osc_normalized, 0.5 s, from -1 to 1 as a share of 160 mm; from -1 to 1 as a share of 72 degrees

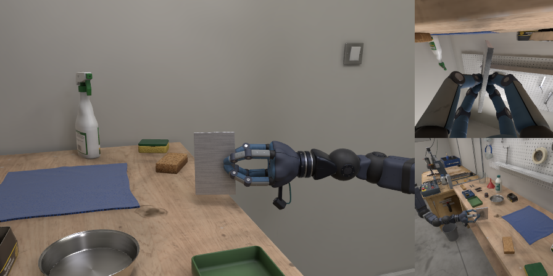R 382 -257 976, 95 -32 0, 22 65 73, 5, tips 0 -11 144, 9 3 144, 1 10 145, -9 -5 144. Base. Camera 668 499 1241, -29 -93 -25, -96 30 0

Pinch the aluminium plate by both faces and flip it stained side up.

[-0.005, 0.003, -0.002, -0.725, 0.243, 0.002, 1.00, 0.000, 0.000, 0.000, -0.005, -0.013, -0.006, 0.000, 0.000, 0.000, 0.001, 0.020, 0.000, 0.000, 0.000, 0.000]
